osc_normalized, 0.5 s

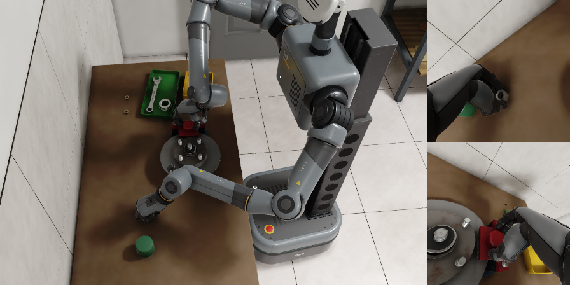R 474 -82 109, -1 -1 -100, 78 -62 0, 52, tips 17 12 124, 27 81 125, 6 81 125, -13 40 67. L 670 214 20, -1 0 -100, -100 -2 1, 18, tips 17 -27 123, 25 -64 125, 6 -59 124, -14 -43 57. Base. Camera 638 984 1426, -15 -58 -80, -97 23 1

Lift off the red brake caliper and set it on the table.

[0.003, -0.001, 0.001, 0.000, 0.000, 0.000, -0.09, 0.000, 0.000, 0.000, 0.000, 0.000, 0.000, 0.000, 0.000, 0.000, 0.000, 0.000, 0.000, 0.001, -0.001, -0.052, 0.000, -0.001, 0.010, 0.93, 0.000, 0.000, 0.000, 0.000, 0.000, 0.000, 0.000, 0.000, 0.000, 0.000, 0.000, 0.000, 0.000, 0.000, 0.000]
